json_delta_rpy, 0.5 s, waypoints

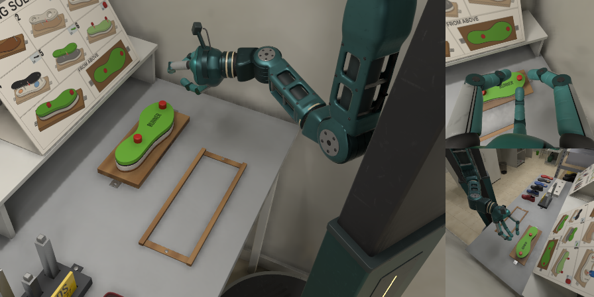R 487 104 216, 79 20 -58, -7 -91 -41, 35, tips 0 -26 152, 22 13 152, -22 13 153. Base. Camera -366 593 934, 57 -43 -71, -54 -84 8

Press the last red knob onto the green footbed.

{"done": true}
